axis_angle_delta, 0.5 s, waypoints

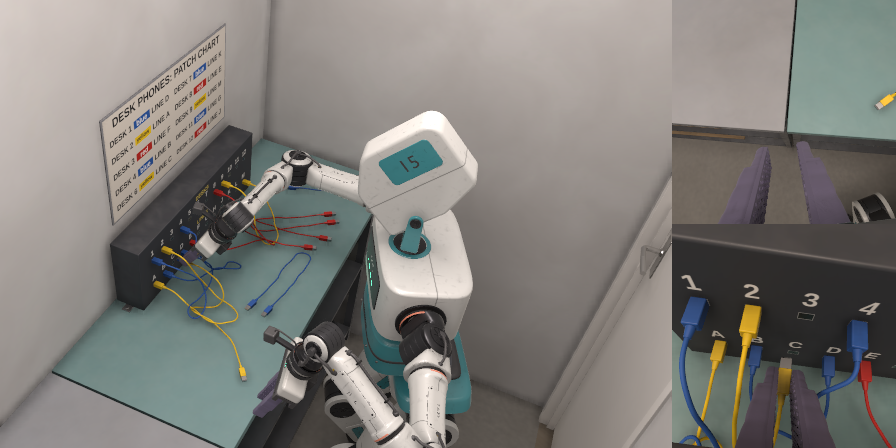R 611 -177 103, 52 -24 -82, -42 -91 0, 13. L 399 348 214, 40 -9 -91, -21 -98 0, 28. Camera 435 1189 1472, -11 -74 -66, -99 5 12

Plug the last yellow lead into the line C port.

right position: 0.7 -1.5 -3.4; rotation: 0.24 -0.41 0.88 0.7; gripper: 0.0
left position: -0.1 -0.1 0.0
